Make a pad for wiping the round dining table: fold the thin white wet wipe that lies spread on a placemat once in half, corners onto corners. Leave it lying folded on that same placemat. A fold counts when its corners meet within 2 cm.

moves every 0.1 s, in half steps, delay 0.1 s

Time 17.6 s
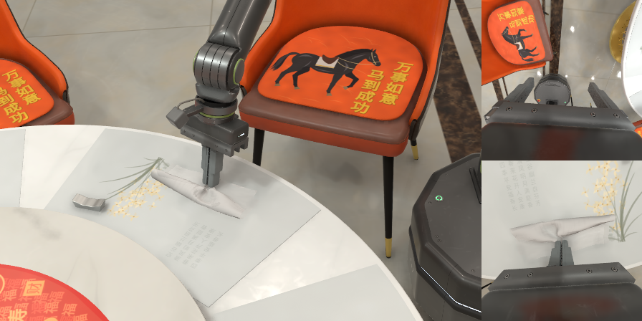C542 R466727492484597479421500561002e506647565 L621663426500600500400500500110e657632485

hold
R503502503500500500528
R503504503
hold
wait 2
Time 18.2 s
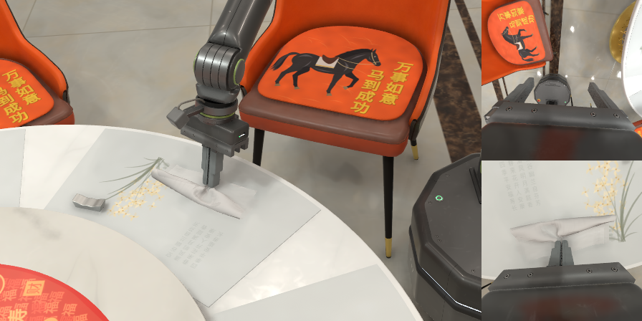C542 R466727492484597479421500561003e507647564 L621663426500600500400500500110e657632485

hold
hold
R501500501
R501490501
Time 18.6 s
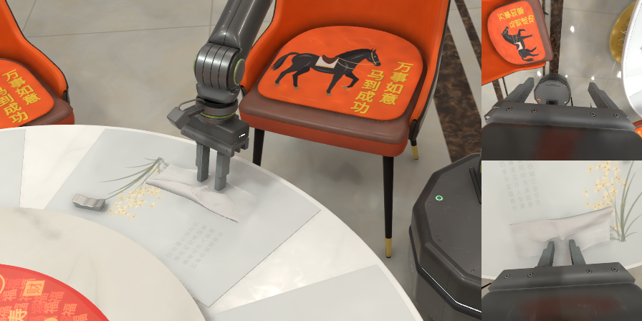C542 R466727492484597479421500561030e507647564 L621663426500600500400500500110e657632485

R500472503500500500540
R502446504500500500540
R505424507499500501540
R509410514499500501540
